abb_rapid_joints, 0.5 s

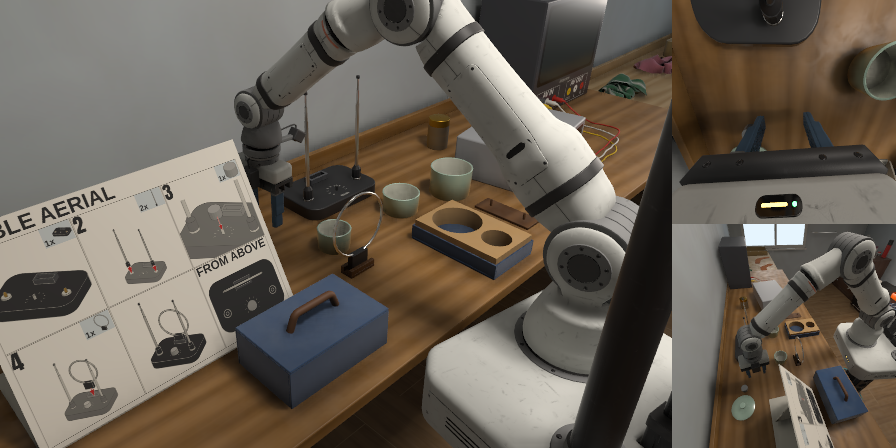R joints -18 43 88 0 49 92, 636 187 48, 1 1 -100, -96 -27 -1, 55. Torso joints 536. Camera -292 651 652, 71 -48 -52, -56 -83 0
MoveAbsJ [-18.0,42.8,88.0,0.2,48.6,92.3], vmax, fine, tool0;
g_MoveTo 54.6;
Set_torso [536.4];

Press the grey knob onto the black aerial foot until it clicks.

MoveAbsJ [-19.4,47.0,80.4,0.2,52.1,93.7], vmax, fine, tool0;
